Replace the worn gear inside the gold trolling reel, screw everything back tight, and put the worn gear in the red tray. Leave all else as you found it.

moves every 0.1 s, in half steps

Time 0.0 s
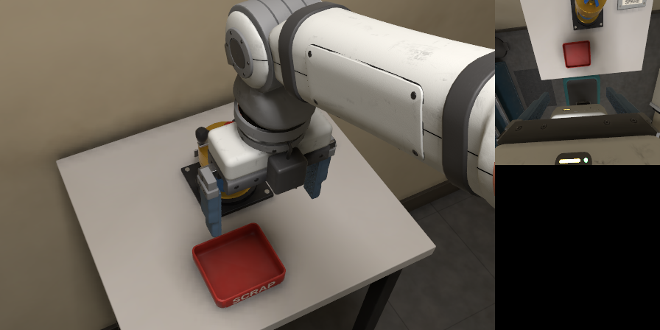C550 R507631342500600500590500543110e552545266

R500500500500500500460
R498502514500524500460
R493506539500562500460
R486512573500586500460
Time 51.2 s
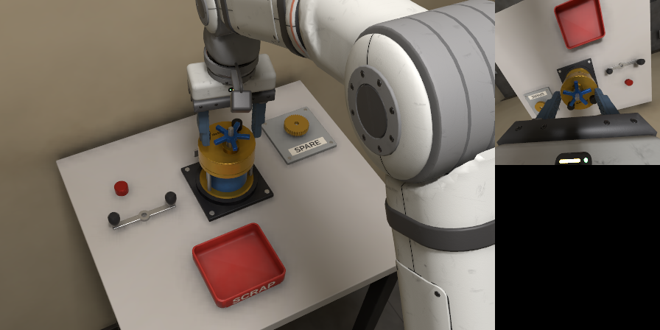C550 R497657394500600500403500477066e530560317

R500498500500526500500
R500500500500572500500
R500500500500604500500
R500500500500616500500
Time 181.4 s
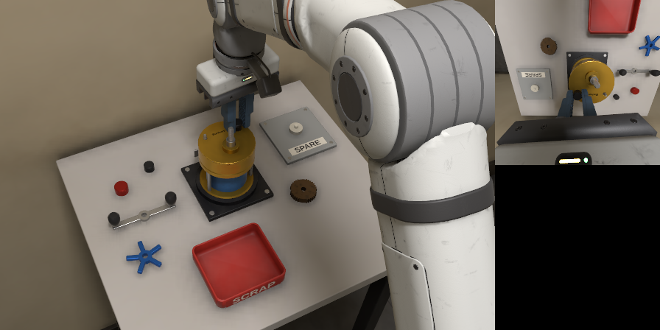C550 R500663405500600500415500447016e530567326

hold
hold
R500498500500500500503
hold
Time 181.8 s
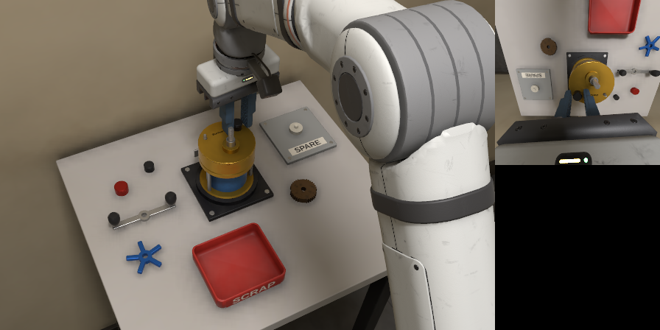C550 R500663405500600500415500447023e530567326

R500488500
R500470500
R498460499
R496466498
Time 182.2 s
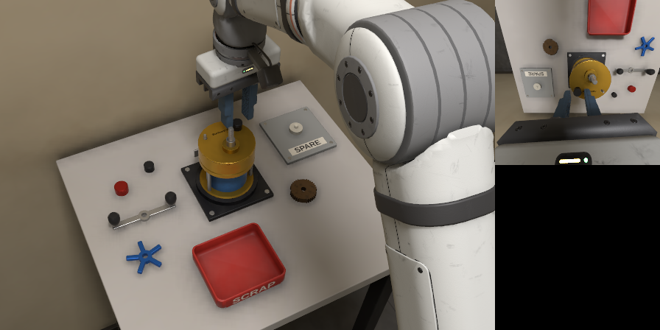C550 R499658405500600500415500447026e530565324

R494474495
R488476492
R481478489500498500500
R475484484500496500500
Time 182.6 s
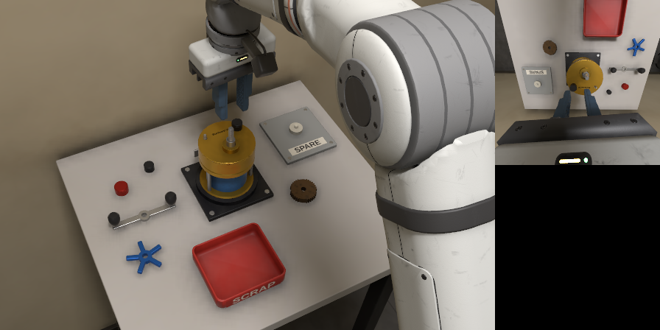C550 R497653403500600500415500447026e530564322

R467490480500484500500
R461496480500466500500
R457502482500440500500
R457508484500410500500
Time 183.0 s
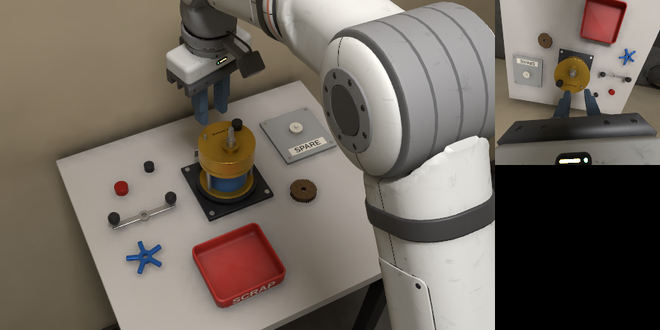C550 R489652399500600500432500427026e527564320

R457512489500390500500
R457516493500384500500
R459522498500384500500
R459526503500384500500
